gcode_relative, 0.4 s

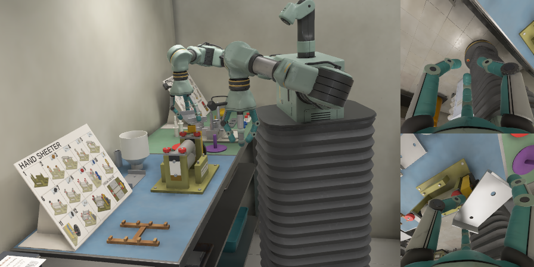R 479 -165 223, 0 0 -100, -98 -22 0, 107, tips 0 -12 147, 75 40 145, -78 38 144. L 338 363 269, 0 -1 -100, 75 -66 1, 33, tips 0 30 147, 18 -11 147, -18 -11 147. Base. Camera 554 1631 669, -7 -96 -28, -99 10 -7

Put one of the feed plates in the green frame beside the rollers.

T1 G91 G1 X-17.9 Y36.6 Z4.0 A0.0 B0.3 C29.6 S92.2
T2 G91 G1 X-0.1 Y0.4 Z-0.1 A0.0 B0.0 C0.0 S32.5
